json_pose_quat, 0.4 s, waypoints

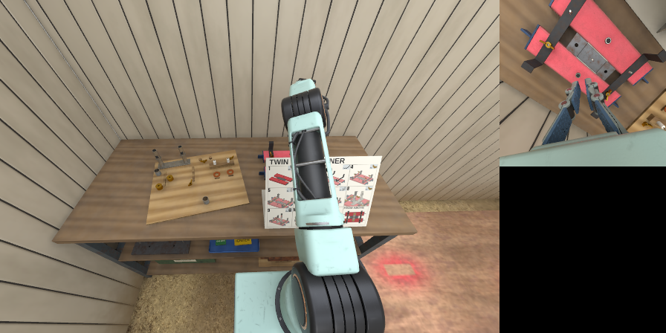R 693 -109 121, 0 0 -100, -82 58 0, 14. Base. Head -2 48. Camera -1 132 728, 66 -2 -75, -3 -100 0
{"arm": {"position": [0.693, -0.109, 0.121], "rotation": [0.001, -0.459, 0.888, 0.001], "gripper": 0.014}, "base": [0.000, 0.000, 0.000], "head": [-0.033, 0.845]}

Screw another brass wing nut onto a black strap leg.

{"arm": {"position": [0.699, -0.014, 0.117], "rotation": [0.002, -0.734, 0.679, 0.002]}}
